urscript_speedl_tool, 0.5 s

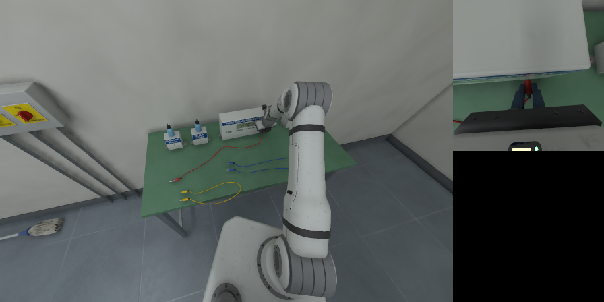R 230 688 714, -1 91 40, 96 -10 25, 14. Base. Head 16 52. Camera 736, 0 78 62, 100 0 0

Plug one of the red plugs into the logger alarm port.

speedl(in_tool([0.002, 0.000, 0.001, 0.00, 0.00, 0.00]), a=5)
rq_move(254)
set_base([0.000, 0.000, 0.000])
set_head([0.00, 0.00])
